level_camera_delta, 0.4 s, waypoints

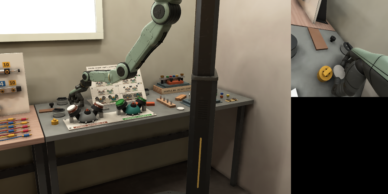R -482 574 1767, 0 100 0, -82 0 58, 28, tips 22 24 129, 22 89 131, 8 53 90, -13 49 79. Base. Camera 568, 0 27 96, 100 0 0

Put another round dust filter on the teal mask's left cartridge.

R500505500500500500502t499498502i500501500m500500498r500500499 B500500500
